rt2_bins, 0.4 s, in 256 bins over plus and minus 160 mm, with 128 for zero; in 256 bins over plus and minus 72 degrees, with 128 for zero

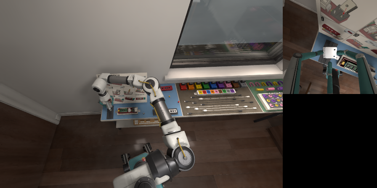R 584 79 73, -9 3 -100, -43 -90 1, 47, tips 0 -33 200, 27 17 200, -22 13 198. Base. Head -22 60. Camera 107 -28 1005, 46 -19 -87, -38 -92 0

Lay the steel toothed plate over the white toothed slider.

0 110 85 133 126 120 204 205 128 128 128 128 128 128 128 128 128 128 128 128 128 128
